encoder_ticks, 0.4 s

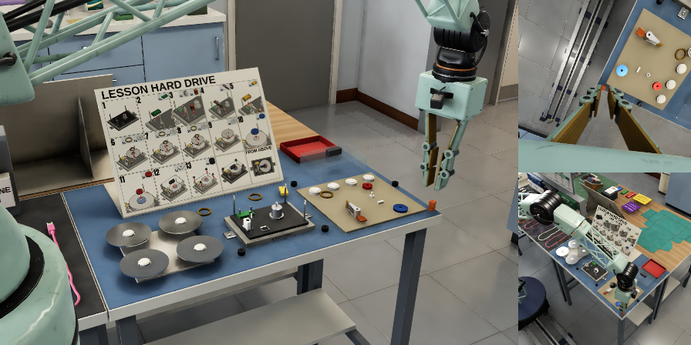R joints 5 71 57 1 53 1, 1047 -80 80, -2 1 -100, 10 100 1, 18. Torso joints 288. Base. Camera -110 -517 665, 69 57 -44, 64 -77 0
2101,2860,2695,2054,2652,2055,18,288,0,0,2048

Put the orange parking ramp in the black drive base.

2100,2864,2702,2049,2629,2060,18,288,0,0,2048
